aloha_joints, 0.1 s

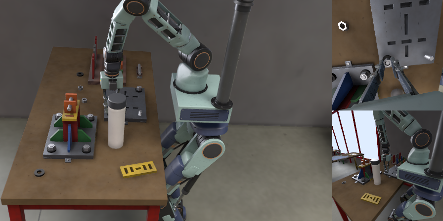R joints -23 43 -41 132 67 29 8, 366 -80 801, 0 0 -100, -99 -15 0, 23. Torso joints 362. Base. Camera 347 1422 1839, -13 -82 -56, -99 9 10
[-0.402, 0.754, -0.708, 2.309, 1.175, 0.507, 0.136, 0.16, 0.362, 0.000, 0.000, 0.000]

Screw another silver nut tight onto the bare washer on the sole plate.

[-0.466, 0.792, -0.773, 2.312, 1.241, 0.555, 0.575, 0.10, 0.362, 0.000, 0.000, 0.000]
